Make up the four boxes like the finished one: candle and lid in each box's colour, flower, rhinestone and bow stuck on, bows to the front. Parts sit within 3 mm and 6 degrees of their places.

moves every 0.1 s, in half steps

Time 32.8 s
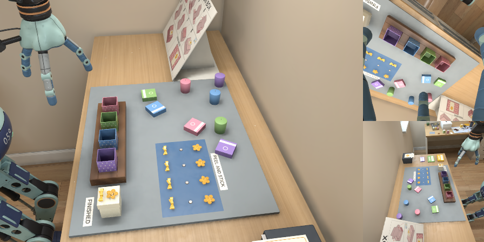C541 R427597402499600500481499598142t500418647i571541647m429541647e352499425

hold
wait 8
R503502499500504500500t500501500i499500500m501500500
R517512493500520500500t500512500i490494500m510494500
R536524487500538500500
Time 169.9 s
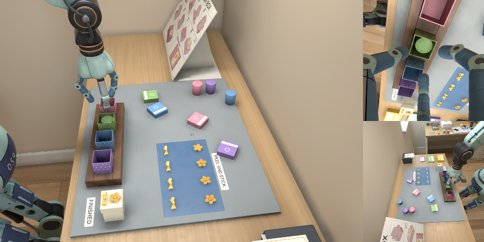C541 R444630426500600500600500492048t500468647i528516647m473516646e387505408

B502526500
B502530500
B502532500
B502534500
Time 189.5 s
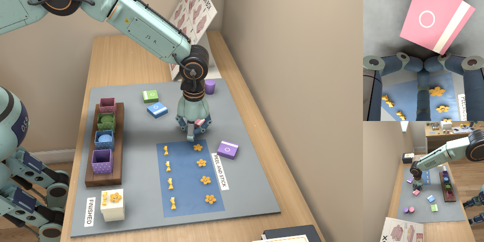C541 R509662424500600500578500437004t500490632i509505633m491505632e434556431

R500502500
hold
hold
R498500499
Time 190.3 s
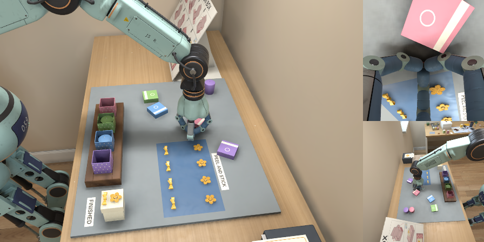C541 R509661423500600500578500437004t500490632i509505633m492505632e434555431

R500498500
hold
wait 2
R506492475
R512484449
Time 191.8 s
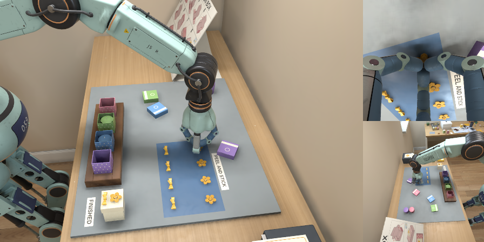C541 R513660409500600500578500437004t500490632i509505633m492505632e435560424

R499506502498500499500
R500508500
R500508500
R500508500
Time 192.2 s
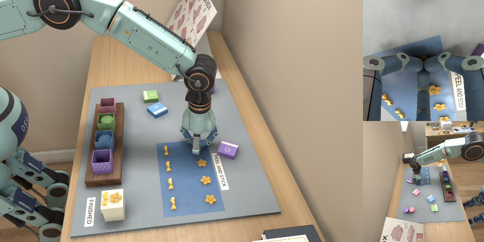C541 R513661409500600499578499437004t500490632i509505633m492505632e436561424

R500510500
hold
R500500500
hold
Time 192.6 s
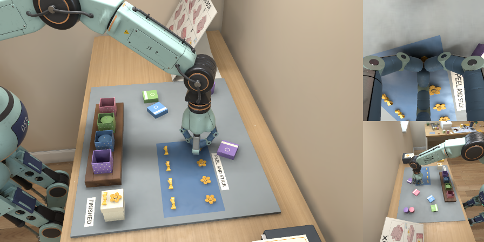C541 R513661409501600499578499437004t500490632i509505633m492505632e436561424

hold
hold
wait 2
Rt500508494i488494491m511494491
Rt500502499i497498498m503498498
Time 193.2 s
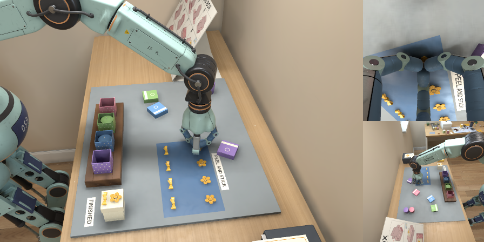C541 R513661409500600499578499437004t500490632i509505633m492505632e436561424

Rt500498500i501501500m499501500
Rt500496500i503502500m497502500
Rt500493500i506504500m494504500
Ri506503500
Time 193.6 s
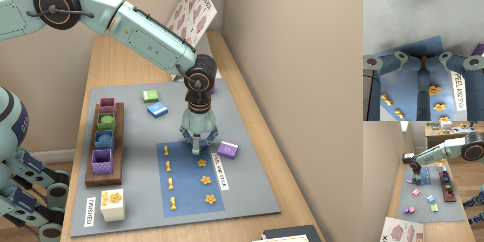C541 R513661409500600499578499437010t500487632i511507632m489506632e436561424

Rt500495500i504502500
Rt500498500
hold
Rt500501500
R501498498
R501490498
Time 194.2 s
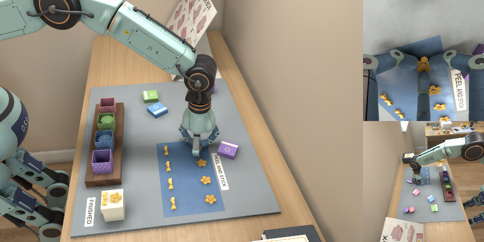C541 R513661409500600499578499437018t500483632i515509632m486509633e436561424

R501486504
R504490520502500501500
R505498529
R505504518
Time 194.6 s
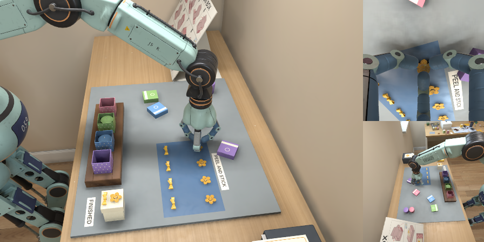C541 R513659412500600500578500437018t500483632i515509632m486509633e436560426

R502506507
R500508500
R500508500
hold
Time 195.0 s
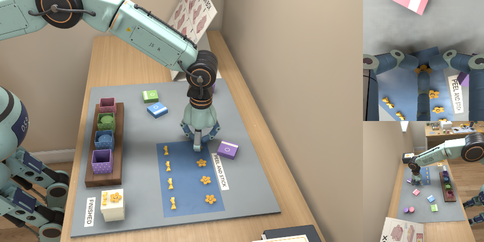C541 R513660413500600500578500437017t500483632i515509632m486508632e436561426

hold
R500490500
R500476500
R500458500
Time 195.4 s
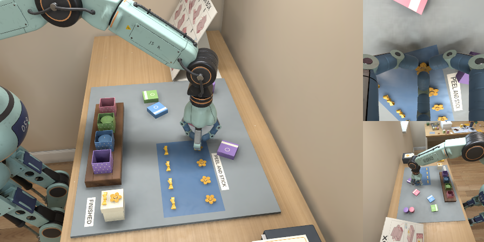C541 R514658413500600500578500437018t500483632i515509632m486509632e435560426

R500448500
R500464500
hold
hold
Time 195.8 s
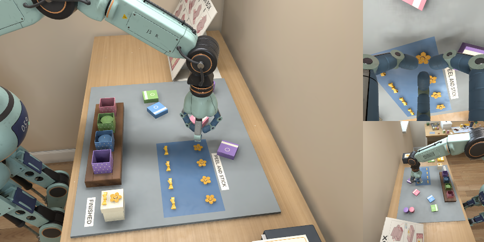C541 R513651413500600500578500437018t500483632i515509632m485509632e434556426

hold
Rt500499501
Rt500492507i507504507m493504507
Rt500475514i524514515m476514515
Rt500450516i541523516m459523516
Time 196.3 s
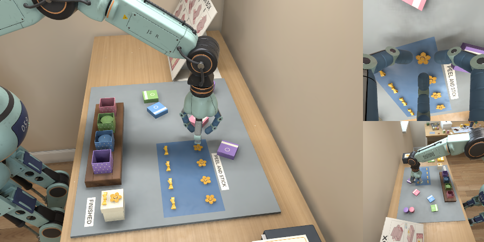C541 R514651413500600500578500437047t500468643i527516643m473516643e434556426

Rt500449509i548527508m452527508
Rt500460501i534519501m466519501
Rt500479496i520512496m480512496
hold
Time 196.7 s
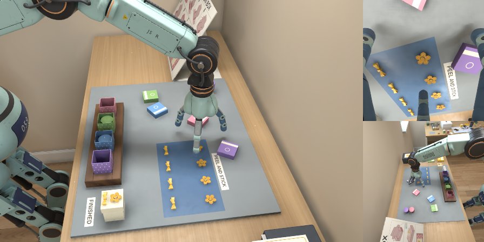C541 R514651413500600500578500437139t500421648i567539648m433538648e434556426

hold
hold
hold
R500492534500488500500t500506500i494497500m505497500
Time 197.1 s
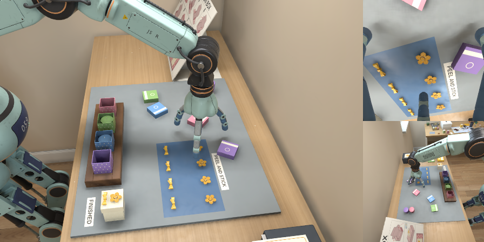C541 R513651414500600500578500438142t500418646i570541646m430541646e434556426

R500486570500476500500t500513500i489493500m511494500
R502480595500468500500t500512500i489494500m511494500
R503478606500464500500t500510500i490494500m510494500
R503476613500462500500t500506500i490494500m510494500
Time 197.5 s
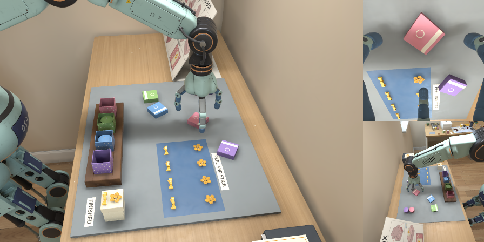C541 R514646435500600500591500459118t500433647i557533647m442534647e433553435

R501476614500460500500t500505500i490494500m510494500
R501476612500460500500t500505500i490494500m510494500
R501478612500462500500t500506500i490494500m510494500
R504484611500462500500t500508500i490494500m510494500
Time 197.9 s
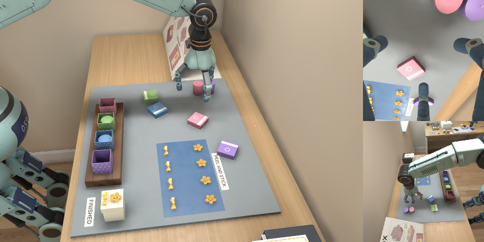C541 R514641459500600500599500487095t500439647i545526647m454527647e432552447

R503490606502464501500t500509500i490494500m510494500
R502504589502470501500t500509500i490494500m510494500
R499516567500476500500t500509500i490494500m510494500
R500520538500486500500t500508500i496498500m504497500
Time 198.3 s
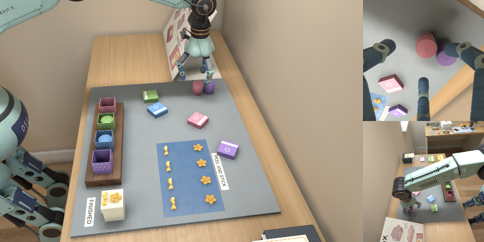C541 R515643477500600500600500509070t500450647i534520647m466520647e433557457

R501520515500494500500t500511500i496498500m504497500
Rt500512500i497498500m503498500
R500504500t500503499i495497499m505497499
Rt500512497i481489494m519490494
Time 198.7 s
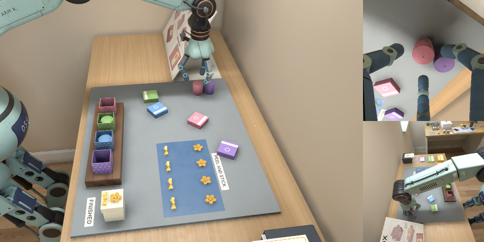C541 R515645478500600500599500510057t500460646i530517646m470517646e434559458

Rt500505499i495497499m505497499
R501502498t500503501i503502501m497502501
R501508498
R501516498502500501500
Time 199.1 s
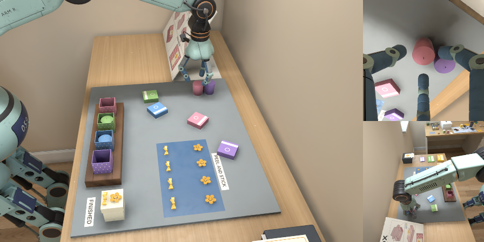C541 R515646477500600500599500510052t500464647i529517646m471517646e434559458

R501524498
R500528500
R500524500
R500516500
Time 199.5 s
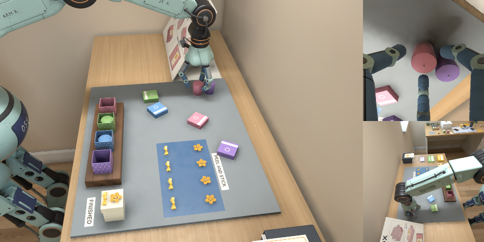C541 R515651477500600501599500510054t500464647i530517646m470517646e435562458

R500508500
hold
hold
Rt500506500i496498500m504498500
hold
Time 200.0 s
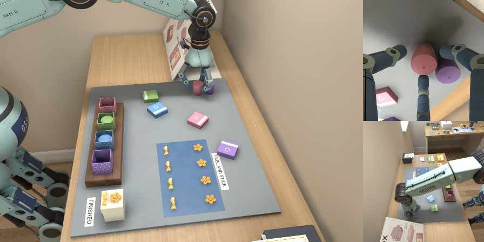C541 R515652477500600501599500510051t500467647i529517646m471517647e435562458

Rt500506500i496498500m504498500
Rt500506500i496497500m504498500
Rt500506500i496498500m504498500
Rt500506500i496498500m504498500
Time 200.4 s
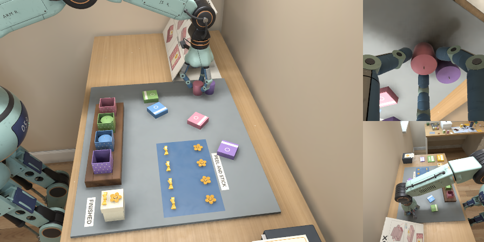C541 R515652477500600501599500510039t500474647i524514646m476514646e435562458

Rt500506500i496498500m504497500
Rt500506500i496497500m504497500
Rt500501500i500499500m500499500
Rt500504498i496497498m505497498
Rt500506497i493495497m507496497
hold
